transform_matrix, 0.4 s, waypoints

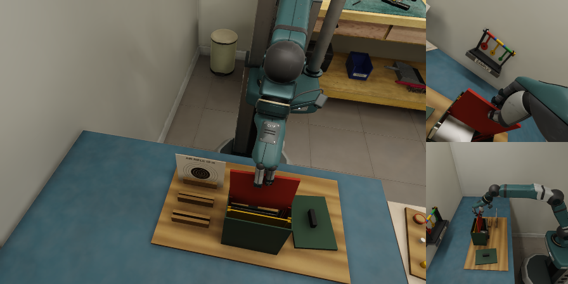R 703 -49 277, 3 5 -100, 98 -17 3, 2, tips 15 38 124, 24 53 126, 6 56 125. Base. Camera 1033 -119 757, -64 -9 -76, -17 99 3
matrix: 0.170 0.985 0.034 0.703 0.984 -0.171 0.048 -0.049 0.053 0.025 -0.998 0.277; gripper: 0.002; thumb: 0.015 0.038 0.124; index: 0.024 0.053 0.126; middle: 0.006 0.056 0.125
base: 0.000 0.000 0.000

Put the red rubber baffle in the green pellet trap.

matrix: 0.168 0.985 0.036 0.704 0.984 -0.170 0.054 -0.042 0.059 0.026 -0.998 0.221; gripper: 0.000; thumb: 0.017 0.049 0.120; index: 0.022 0.045 0.123; middle: 0.005 0.051 0.122
